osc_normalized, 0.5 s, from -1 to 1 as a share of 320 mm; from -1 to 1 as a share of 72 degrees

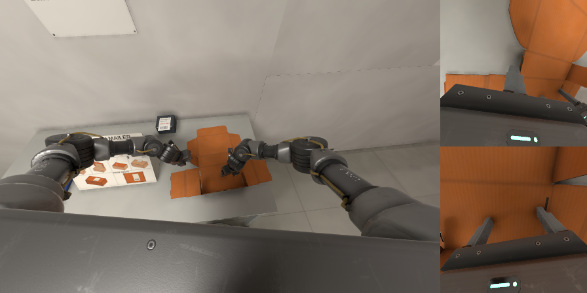R 482 -29 816, 18 11 -98, 49 -87 0, 93. L 516 213 861, 34 -25 -91, 24 -91 34, 0. Base. Head 4 56. Camera 116 4 1615, 56 4 -83, 7 -100 0

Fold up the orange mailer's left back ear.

[0.000, 0.000, 0.000, 0.000, 0.000, 0.000, -0.70, 0.051, -0.197, -0.011, -0.050, -0.007, 0.000, 1.00, 0.000, 0.000, 0.000, 0.000, 0.000]
